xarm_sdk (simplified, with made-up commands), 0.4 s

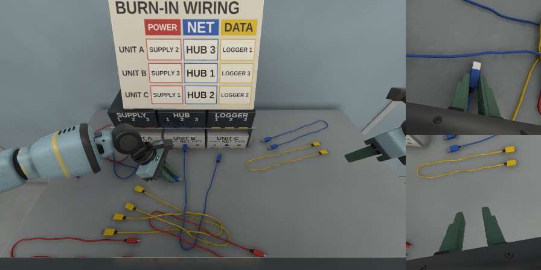R 410 -384 200, 29 10 -95, 34 -94 0, 28. L 448 106 16, -9 -49 -87, -98 18 0, 14. Base. Head 0 48. Camera 165 0 546, 67 0 -74, 0 -100 0
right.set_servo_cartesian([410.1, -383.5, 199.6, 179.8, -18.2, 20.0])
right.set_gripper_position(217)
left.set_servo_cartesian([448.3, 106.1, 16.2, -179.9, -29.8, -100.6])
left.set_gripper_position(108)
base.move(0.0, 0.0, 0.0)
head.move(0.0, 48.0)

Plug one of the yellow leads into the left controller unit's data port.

right.set_servo_cartesian([410.3, -383.7, 199.4, 179.9, -18.2, 20.0])
left.set_servo_cartesian([448.4, 106.1, 15.9, -179.9, -29.7, -100.6])
left.set_gripper_position(216)
base.move(0.1, 0.0, 0.0)
